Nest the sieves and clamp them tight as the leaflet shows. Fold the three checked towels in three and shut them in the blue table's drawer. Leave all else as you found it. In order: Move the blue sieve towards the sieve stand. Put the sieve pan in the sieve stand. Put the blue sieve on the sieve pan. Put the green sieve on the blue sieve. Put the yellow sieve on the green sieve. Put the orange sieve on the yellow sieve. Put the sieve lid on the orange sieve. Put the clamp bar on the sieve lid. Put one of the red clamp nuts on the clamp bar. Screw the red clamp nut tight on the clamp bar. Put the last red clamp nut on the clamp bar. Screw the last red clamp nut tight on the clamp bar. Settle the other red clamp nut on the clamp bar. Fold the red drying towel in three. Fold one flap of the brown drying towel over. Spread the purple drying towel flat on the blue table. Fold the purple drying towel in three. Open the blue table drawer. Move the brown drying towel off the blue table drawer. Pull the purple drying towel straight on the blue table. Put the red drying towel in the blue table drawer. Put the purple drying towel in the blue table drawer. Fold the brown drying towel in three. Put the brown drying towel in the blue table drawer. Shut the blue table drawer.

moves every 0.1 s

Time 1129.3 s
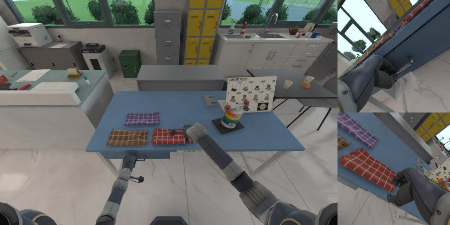C544 R527660359500600500500500600033t515523624i521571625m504571625r488572621l473573610e578626274 L441715348500588547500547412000t515455621i520446624m504447622r487445622l472440609e448637240 E500544

Lm500502500r500503500l500502499
Lt504476486i500515493m501505498l501503499
Lt504474486i500516493r501506497
Lt504474486m500505498r501506497
Lt504474485i496516492m500505498
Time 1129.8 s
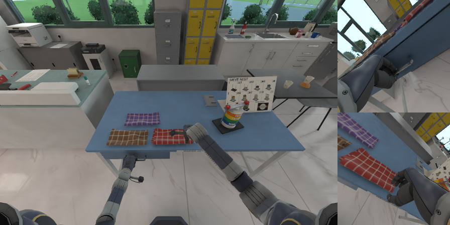C544 R528660359500600500500500600033t515523624i521571625m504571625r488572621l473573610e578626274 L441715348500588547500547412000t516454621i525447624m505449622r488447621l473440609e448637240 E500544

Lm500505498r500503499
Lt504473485
Li493515493
Lr501503499
Li493516493
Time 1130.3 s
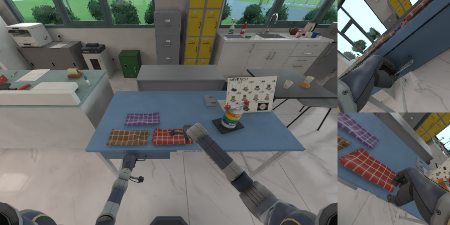C544 R528660359500600500500500600033t515523624i521571625m504571625r488572621l473573610e578626273 L441715348499588547500547412000t517453621i526448624m504450622r488448621l473440609e448637239 E500544

L501497499i494517492m500504498r501504498
hold
Li498519491
Lt505472484r500503499
Lm501505498
hold
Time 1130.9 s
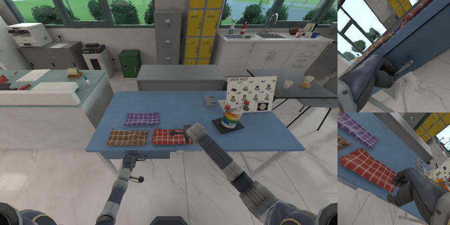C544 R527660359500600500500500600033t515523624i521571625m504571625r488572621l473573610e578626274 L441715348500588547499547412000t515453621i521447625m504450622r488448621l472440609e448637240 E500544

L500495499
L500494499
hold
hold
hold
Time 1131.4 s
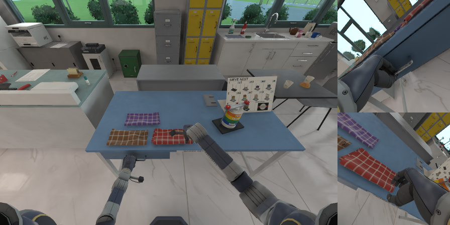C544 R528660359500600500500500600033t515523624i521571625m504571625r488572621l473573610e578626273 L441715348500589547500547411000t515454621i521447625m505450623r488448622l472440609e448637239 E500544

hold
L500495498t504471483
L500495495
L500495493
L500495490t505471483r501505498l501502500
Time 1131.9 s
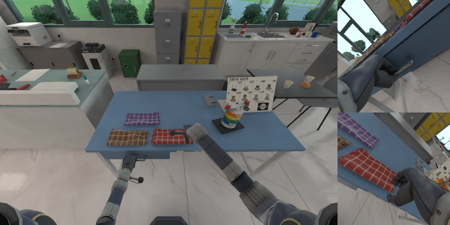C544 R528660358500600500500500600033t515523624i521571625m504571625r488572621l473573610e578626272 L441715347500588547499547412000t515453621i521446625m505450623r487447622l472440609e449637238 E500544

L500495487
L500495484r501506497
L501495481
L501495479500499499500
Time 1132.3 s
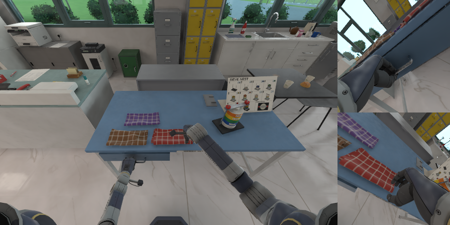C544 R528660358500600500500500600033t515523624i521571625m504571625r488572621l473573610e578626272 L441715343500588547499547412000t515453621i521445625m505449623r488446622l472439610e452637235 E500544

L500495477
L500495476500499500500
L500495475e521496487
L500495475
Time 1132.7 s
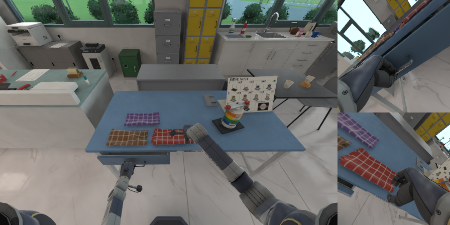C544 R527660358500600500500500600033t515523624i521571625m504571625r488572621l473573610e578626272 L441715335500589546499546411000t515452621i521445625m505449623r488446622l472439610e458636230 E500544

L500495477499498500500
L500495482
L500495486500499499500
hold
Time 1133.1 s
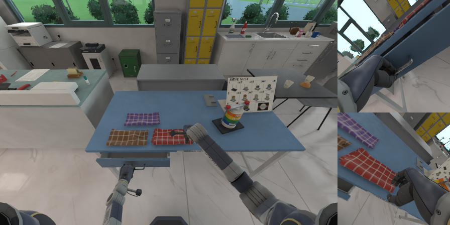C544 R527660358500600500500500600033t515523624i521571625m504571625r488572621l473573610e578626272 L441715332500589545499545411000t515452621i521445625m505449623r488446622l472439610e461635228 E500544

hold
hold
hold
Le508498499
Le512498501
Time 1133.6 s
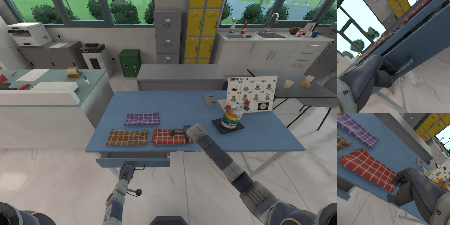C544 R528660358500600500500500600033t515523624i521571625m504571625r488572621l473573610e578626272 L441715331500589545499545411000t515452621i521445625m505449623r488446622l472439610e462635228 E500544

hold
Le512497502
L500495492
L500495489e514497501
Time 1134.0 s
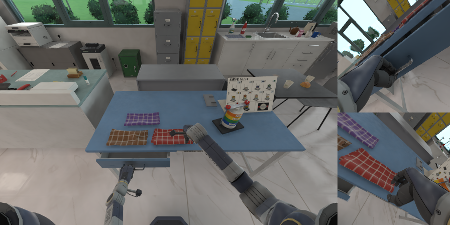C544 R527660358500600500500500600033t515523624i521571625m504571625r488572621l473573610e578626272 L441715331500589545499545411000t515452621i521445625m505449623r488446622l472439610e465634230 E500544

L500495485500499500500e516496499
L500495479499498500500
L500495472
L500495465498499500500
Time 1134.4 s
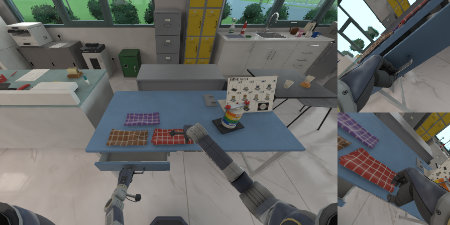C544 R527660358500600500500500600033t515523624i521571625m504571625r488572621l473573610e578626272 L441715324500590544499544410000t515452621i521445625m505449624r488446622l472439610e471633229 E500544

L500495462
L500495461498499499500
L500495462498498499500
L500495462498498500500
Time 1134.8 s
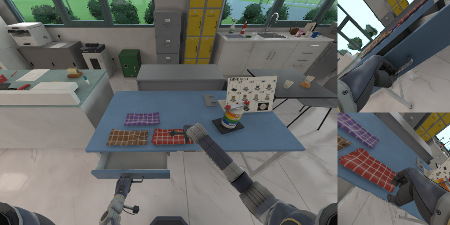C544 R527660358500600500500500600033t515523624i521571625m504571625r488572621l473573610e578626272 L441715312500591541499541409000t515452621i521445625m505449624r488446622l472439610e477630225 E500544

L499495463498499500500
L499495465498499499500
L499495467498498499500
L499495468498498500500e516491497
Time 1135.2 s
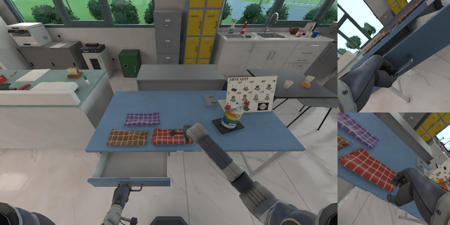C544 R527660358500600500500500600033t515523624i521571625m504571625r488572621l473573610e578626272 L441715301500592538499538408000t515452621i521445625m505449624r488446622l472439610e482627222 E500544

L499495469498499500500e517491502
L499495469498498500500e514492500
L499495470498498500500e511492496
L499495472
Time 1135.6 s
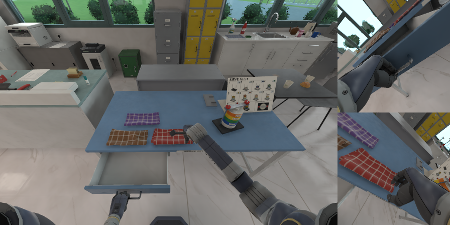C544 R527660358500600500500500600033t515523624i521571625m504571625r488572621l473573610e577626273 L441715290500593535499535407000t515452621i521445625m505449624r488446622l472439610e486624222 E500544

L499495475499499499500
L499495480499498499500
L499495485499498500500
L499495489
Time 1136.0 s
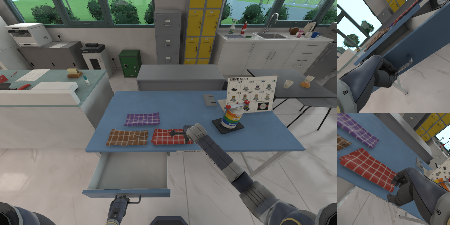C544 R527660358500600500500500600033t515523624i521571625m504571625r488572621l473573610e578626273 L441715286500594534499534406000t515452621i521445625m505449624r488446622l472439610e487623221 E500544

hold
hold
L499495491
L499495490
L499495487
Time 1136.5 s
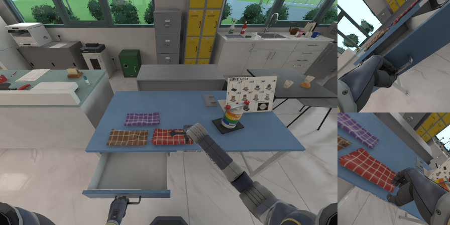C544 R527660358500600500500500600033t515523624i521571625m504571625r488572621l473573610e578626273 L441715285500594534499534406000t515452621i521445625m505449624r488446622l472439610e487623221 E500544

L499495486
L499495484499498499500
L499495483
L499495483
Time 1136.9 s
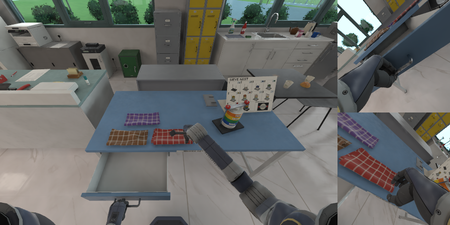C544 R527660358500600500500500600033t515523624i521571625m504571625r488572621l473573610e578626273 L441715282500594533499533406000t515452621i521445625m505449624r488446622l472439610e488623220 E500544

L499495483
L499495484499498500500
L499495485e507496503
L499495487e506497504
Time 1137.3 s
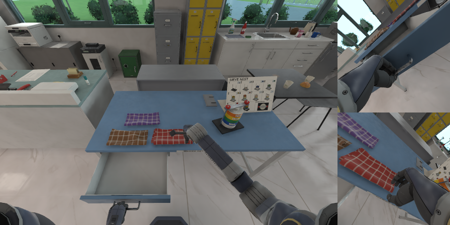C544 R527660359500600500500500600033t515523624i521571625m504571625r488572621l473573610e578626273 L441715279500595533499533405000t515452621i521445625m505449624r488446622l472439610e489622221 E500544

L499495488e505498501
hold
hold
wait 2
L499496491
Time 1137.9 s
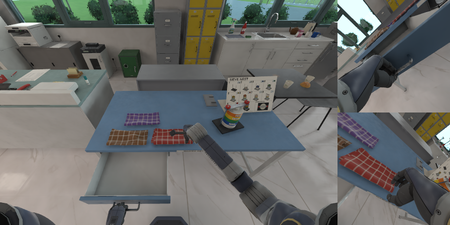C544 R527660358500600500500500600033t515523624i521571625m504571625r488572621l473573610e578626273 L441715278500595533499533405000t515452621i521445625m505449624r488446622l472439610e489622221 E500544

L499496489
L499495486
L499495484
L499495482
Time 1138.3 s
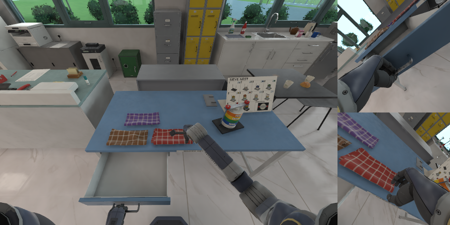C544 R527660358500600500500500600033t515523624i521571625m504571625r488572621l473573610e578626273 L441715276500595533499533405000t515452621i521445625m505449624r488446622l472439610e489622221 E500544

L499495481
L499495481
L499495482
L499496485
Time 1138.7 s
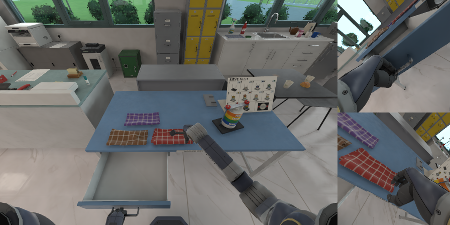C544 R527660358500600500500500600033t515523624i521571625m504571625r488572621l473573610e578626273 L441715272500594533499533406000t515452621i521445625m505449624r488446622l472439610e489622220 E500544

L499496487
hold
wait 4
L498495492
L498495492499497499500t503478488i499516493m500505497r500505498l500503499
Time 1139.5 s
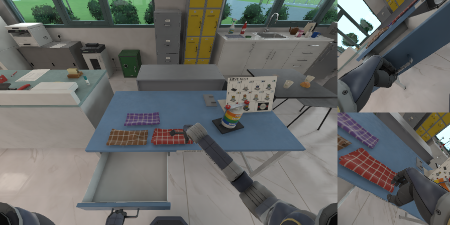C544 R527660359500600500500500600033t515523624i521571625m504571625r488572621l473573610e577626273 L441715271500594533499533406000t515452621i521445625m505449624r488446622l473439610e489621220 E500544

Lt501492497i500506498m500502499r500502499l500501500
L498495491t500501500i499499500m500499500r500499500l500499500
Lt500502500i499498500m500498500r501498500l500498500
Lt500503500i499499499m500498499r501498499l500497500
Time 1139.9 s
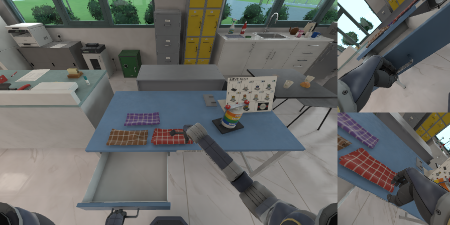C544 R527660359500600500500500600033t515523624i521571625m504571625r488572621l473573610e577626273 L441714270500595532500532405000t516454622i521440626m505444625r487441624l473436610e490621220 E500544

Lt500503500i500500499r500500499
Lr500502498l500498500
Li500503499
Lt500504500i499501498m500501497r501499498l500498500
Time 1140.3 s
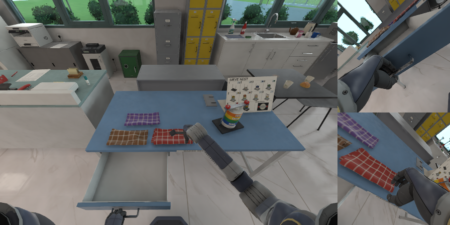C544 R527660359500600500500500600033t515523624i521571625m504571625r488572621l473573610e577626274 L441714270500595532501532405003t516457622i521438626m505441626r487438623l473433610e490621221 E500544

Lt499507502m500499498l500501499
Lt499508502m500499498r500500497
Lt500507502m500500499l499502500
Lt500507501i500499500m500498499r500500498l499499500
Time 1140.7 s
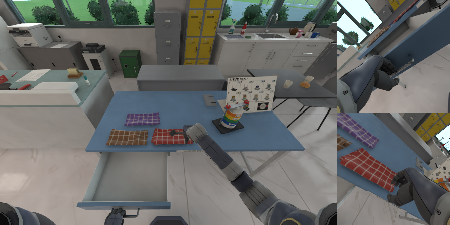C544 R527660359500600500500500600033t515523624i521571625m504571625r488572621l473573610e577626274 L441714270500595532501532405015t515466624i521436625m504437625r488435621l473435609e490621221 E500544

hold
L502499495t500506500i500497500m499497499r500499499l500497500
L502498495m499498499
L502495496t500503500i500498500m499498499l500497500
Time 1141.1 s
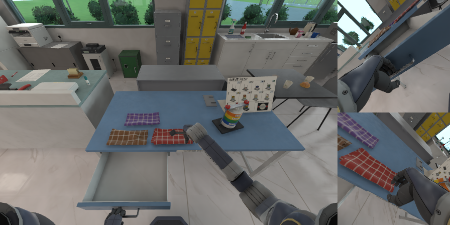C544 R527660359500600500500500600033t515523624i521571625m504571625r488572621l473573610e577626274 L440713270500595532501532405025t515473624i521432625m504432624r488432620l472432609e491621221 E500544

L502489497e508495504
L501483497r500500501e512494509
L501476499i500501500m501500501e514490504
L501470501499500500500t500501500r500499501e515486497
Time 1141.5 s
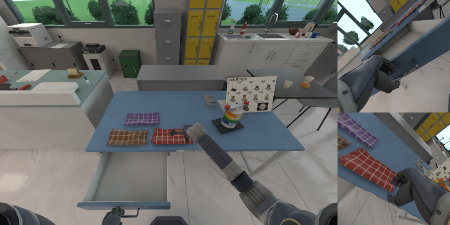C544 R527660359500600500500500600033t515523624i521571625m504571625r488572621l473573610e577626274 L441704270500595532501532405026t515473624i521432625m504432624r488432621l472430609e495618223 E500544

R499499499 L502465504497500500500
R498500499t500499500i500501500m500501500r500501500l500501500 L502462508496500499500t500502500i500499500r500499500l500499500
R497501499 L503462516496500499500m500499500e516483499
R495502500t500498500i500502500m500501500r500501500l500502500 L505465524496500500500t500503500i500497500m500497500r500497500l500497500e516485507
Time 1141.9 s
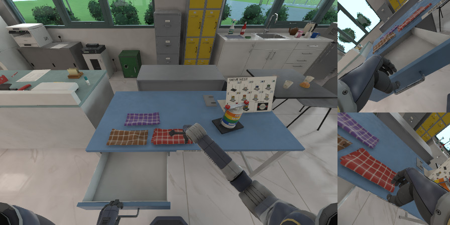C544 R526661359500600500500500600035t515522624i521572625m504572625r487573621l472574610e577626275 L442688275500597526501526403029t515475624i521432625m504431625r487431621l472429609e502610221 E500544

R494503501501500500500 L505471532496500500500e512490508
R494503501m500501500r500501500 L505476538497500500500t500504500i500496500m500497500r500496500l500496500e507495506
R493503500t500499500 L506479543497500500500e503499508
R493503500t500499500i500501500m500502500r500501500l500501500 L507480545497500500500t501504500i500496500m500496500r500496500l500496500e501503512
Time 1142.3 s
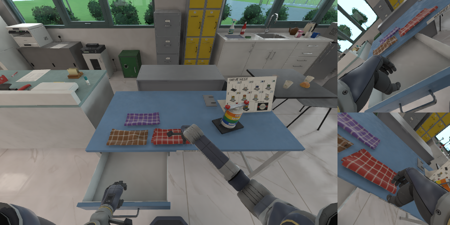C544 R524662360500600501500499600037t515521624i521573625m504573625r487574622l472575610e576626275 L445678292500598520501520402037t515479624i521427625m504428625r487427621l473425609e506607224 E500544

R493504500501500500500t500499500m500501500r500501500 L506480545497500500500e500506517
R493504500t500498500i500501500m500501500r500502500l500502500 L506481545497500500500t500503500i500497500m500496500r500497500l500497500e499508521
R493503500i500501500r500501500 L506483546497500500500r500498500l500498500e498509525
R493503500i500501500m500501500r500501500 L506485547497500500500t500502500i500498500r500498500l500498500e496509528
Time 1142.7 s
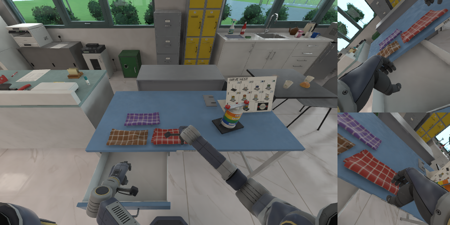C544 R521664360500600501500499600040t515519624i521574625m504574625r487575622l472577610e575626276 L448670312500599514502514401044t515482624i521424625m504423625r487423621l473421609e506610233 E500544

R493503500501500500500t500499500i500501500m500501500 L506488548497500500500e490514525
R493503500t500499500i500502500m500502500r500501500l500501500 L507492548497500500500e479523516
R493504500t500499500i500501500m500501500r500501500 L507496549498500500500e468531512
R494503500 L507498546498500499500e462532512
